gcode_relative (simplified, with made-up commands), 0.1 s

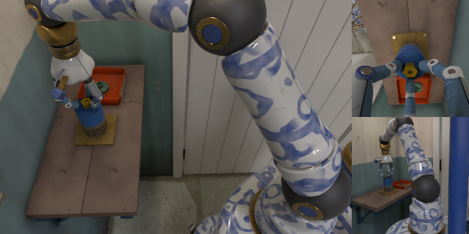R 416 -391 125, -1 0 -100, 61 -79 -1, 34, tips 0 -25 146, 22 12 147, -21 12 146. Base. Camera 363 114 632, -21 -59 -78, -94 33 1

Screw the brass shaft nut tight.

G91 G1 X-0.3 Y-0.8 Z0.2 A0.0 B0.0 C0.0 S33.2
